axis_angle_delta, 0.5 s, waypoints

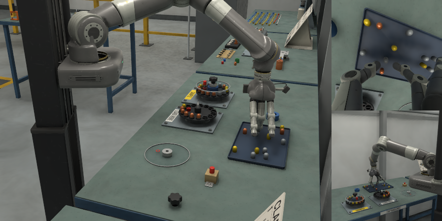R 683 -69 57, -1 -6 -100, -11 -99 6, 32, tips 0 -29 176, 30 125 157, 0 26 178, -30 125 157. Base. Camera 316 -1314 666, 1 91 -41, 100 -2 0

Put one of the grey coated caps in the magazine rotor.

position: 0.0 0.0 -2.1; gripper: 1.5; thumb: 0.0 1.0 -0.2; index: 0.0 -0.2 0.2; middle: 0.0 -1.2 -0.2; ring: 0.0 -0.1 0.1
base: 0.0 0.0 0.0
